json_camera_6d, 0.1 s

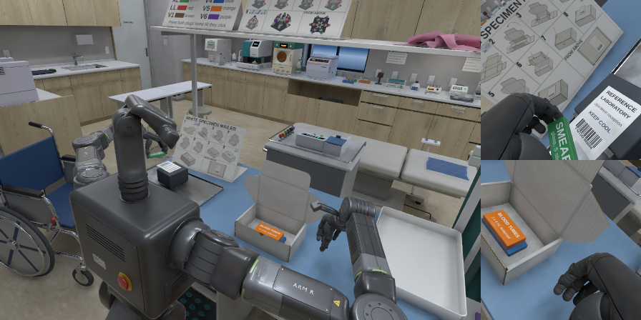R 265 269 909, -23 90 38, 15 -36 92, 34, tips 15 22 124, 21 71 125, 4 71 125, -12 72 122, -27 74 109. L -440 -33 1465, 2 91 42, -81 26 -53, 79, tips 15 -2 125, 21 -95 126, 4 -98 125, -13 -92 122, -27 -93 107. Base. Camera 788, 4 -89 -45
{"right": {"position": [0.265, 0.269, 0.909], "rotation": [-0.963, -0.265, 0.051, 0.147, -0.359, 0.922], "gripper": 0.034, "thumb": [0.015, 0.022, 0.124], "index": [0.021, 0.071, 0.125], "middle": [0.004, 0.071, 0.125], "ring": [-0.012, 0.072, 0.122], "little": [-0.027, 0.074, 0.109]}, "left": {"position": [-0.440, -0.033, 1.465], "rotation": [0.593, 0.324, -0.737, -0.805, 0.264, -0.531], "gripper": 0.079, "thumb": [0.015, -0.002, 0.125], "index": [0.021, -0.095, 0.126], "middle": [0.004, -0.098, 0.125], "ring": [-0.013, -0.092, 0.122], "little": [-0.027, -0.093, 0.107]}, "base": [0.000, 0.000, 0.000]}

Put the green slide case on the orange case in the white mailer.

{"right": {"position": [0.265, 0.269, 0.908], "rotation": [-0.963, -0.264, 0.051, 0.147, -0.359, 0.922], "gripper": 0.034, "thumb": [0.015, 0.022, 0.124], "index": [0.021, 0.070, 0.125], "middle": [0.004, 0.071, 0.126], "ring": [-0.012, 0.072, 0.121], "little": [-0.027, 0.074, 0.109]}, "left": {"position": [-0.399, -0.013, 1.429], "rotation": [0.508, 0.346, -0.789, -0.861, 0.224, -0.456], "gripper": 0.065, "thumb": [0.016, -0.026, 0.125], "index": [0.020, -0.081, 0.126], "middle": [0.004, -0.088, 0.125], "ring": [-0.013, -0.092, 0.122], "little": [-0.027, -0.093, 0.107]}, "base": [0.000, 0.000, 0.000]}
